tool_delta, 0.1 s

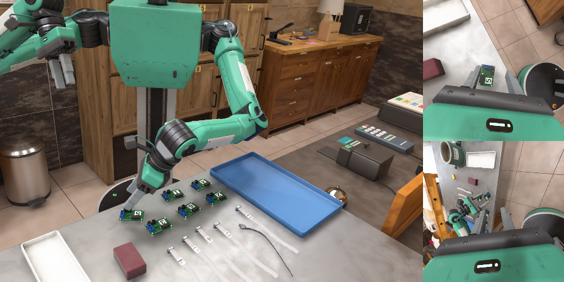R -342 304 834, 31 85 -42, -76 49 42, 34. L -156 552 711, -55 84 -4, -7 0 100, 58. Camera 608, 4 46 88, 100 -9 0

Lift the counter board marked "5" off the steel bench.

R500500500 L500498505
